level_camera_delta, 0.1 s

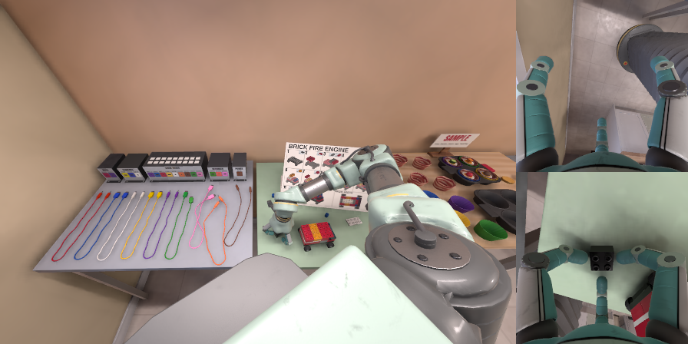R 92 713 332, -1 100 0, 100 1 -2, 45, tips 0 -31 133, 27 15 133, -26 15 133. L -476 295 -80, 0 100 0, 70 0 72, 142, tips 0 82 147, 71 -41 147, -71 -41 147. Base. Head -31 45. Camera 724, 0 71 70, 100 0 0

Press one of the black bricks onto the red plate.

R500501500500500500498t500500500i498499500m502499500 L500500500 B500500500
